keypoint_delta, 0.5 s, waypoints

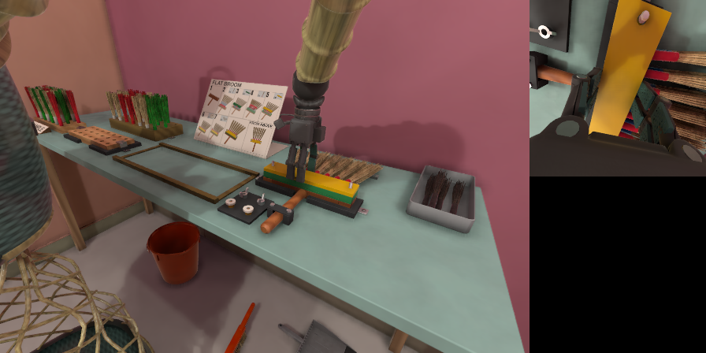R 108 289 616, 0 100 0, 55 0 83, 58. Base. Camera 355, 1 45 89, 100 -2 0

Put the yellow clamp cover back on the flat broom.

R500501501493499489506499509 B500500500
